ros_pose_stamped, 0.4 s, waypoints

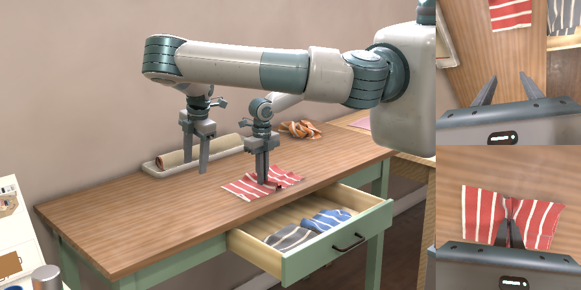R 609 22 874, -1 1 -100, -2 -100 -1, 8. L 622 301 1013, 17 0 -98, -98 1 -17, 66. Base. Camera -589 1182 1622, 73 -59 -34, -64 -77 -4
right_pose: {position: {x: 0.6094, y: 0.0221, z: 0.8740}, orientation: {x: -1.000, y: 0.008, z: 0.003, w: 0.003}}
right_gripper: {position: 0.0082}
left_pose: {position: {x: 0.6222, y: 0.3006, z: 1.0127}, orientation: {x: -0.701, y: 0.708, z: -0.062, w: 0.060}}
left_gripper: {position: 0.0655}
base: {forward: 0.0000, left: 0.0000, turn_left: 0.000}

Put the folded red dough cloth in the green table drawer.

right_pose: {position: {x: 0.6078, y: 0.0207, z: 0.8972}, orientation: {x: -1.000, y: 0.006, z: 0.001, w: -0.001}}
right_gripper: {position: 0.0085}
left_pose: {position: {x: 0.6195, y: 0.3117, z: 1.0145}, orientation: {x: -0.702, y: 0.706, z: -0.089, w: -0.030}}
left_gripper: {position: 0.0805}
